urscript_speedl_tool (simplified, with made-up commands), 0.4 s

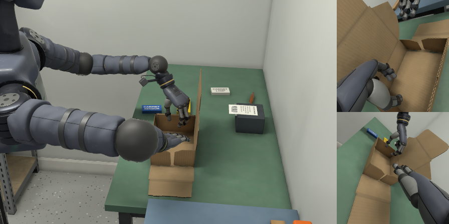R 10 872 1176, 16 98 12, 35 -17 92, 29, tips 55 104 74, 27 143 96, 4 153 102, -18 145 97, -40 122 85. L 42 891 1457, -1 100 2, -76 -2 65, 42, tips 15 -18 124, 24 -75 125, 6 -75 125, -10 -40 66, -21 -39 60. Base. Camera 1785, 1 50 86, 100 -2 0

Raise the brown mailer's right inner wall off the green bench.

right: speedl(in_tool([0.000, 0.000, 0.000, 0.00, 0.00, 0.00]), a=5)
right: rq_move(178)
right: set_thumb([0.000, 0.000, 0.000])
right: set_index([0.000, 0.000, 0.000])
right: set_middle([0.000, 0.000, 0.000])
right: set_ring([0.000, 0.000, 0.000])
right: set_little([0.000, 0.000, 0.000])
left: speedl(in_tool([0.018, -0.017, 0.140, 0.00, 0.01, -0.30]), a=5)
left: rq_move(144)
left: set_thumb([0.000, 0.000, 0.000])
left: set_index([0.000, 0.000, 0.000])
left: set_middle([0.000, 0.000, 0.000])
left: set_ring([0.000, 0.000, 0.000])
left: set_little([0.000, 0.000, 0.000])
set_base([0.000, 0.000, 0.000])
